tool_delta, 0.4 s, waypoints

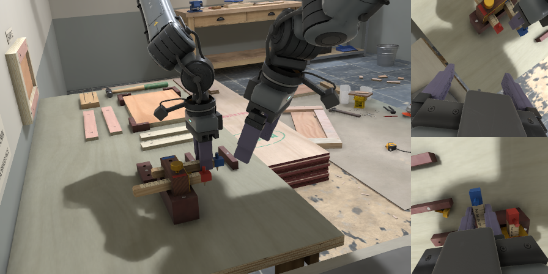R -28 405 821, 0 100 -1, 32 -1 -95, 22. L 72 291 659, -32 93 17, 47 0 88, 94. Base. Camera 482, -2 38 92, 100 6 0

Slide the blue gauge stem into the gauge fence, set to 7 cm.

R497501500500500500478 L500500500 B500500500
